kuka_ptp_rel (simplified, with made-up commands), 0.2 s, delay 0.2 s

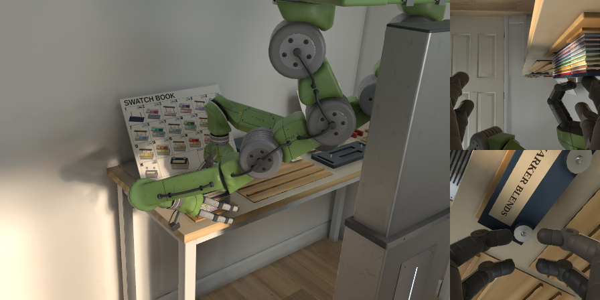R joints -43 18 16 67 130 128 139, 446 119 55, 4 -6 -100, 80 60 0, 24, tips 19 -20 131, 18 20 131, -18 19 131, -18 -19 131. L joints 48 -31 74 27 159 159 -111, 321 214 74, 7 -91 -40, 100 7 3, 126, tips 18 72 146, 18 -72 147, -18 -71 147, -18 71 147. Torso joints 773. Base. Camera -591 863 711, 74 -55 -39, -58 -82 4

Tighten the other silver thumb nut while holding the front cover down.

R: PTP_REL {A1 0.02, A2 -0.42, A3 0.98, A4 -0.79, A5 1.78, A6 -2.32, A7 -15.55}
R: GRIP(23.5)
L: GRIP(124.5)
